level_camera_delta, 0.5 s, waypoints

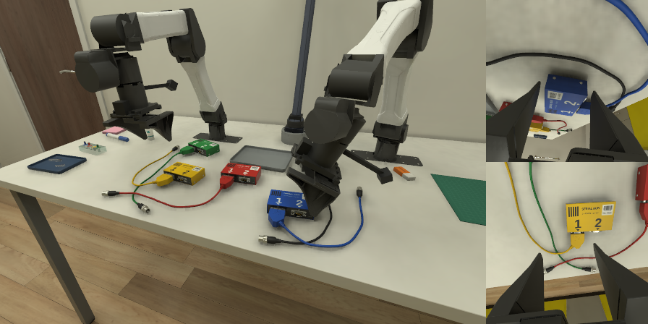R -233 211 593, 4 100 2, 95 -3 -32, 75. L 149 307 424, -40 91 11, -25 0 -97, 75. Camera 1138, -1 44 90, 100 2 0

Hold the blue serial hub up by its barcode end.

L496510502500500500500
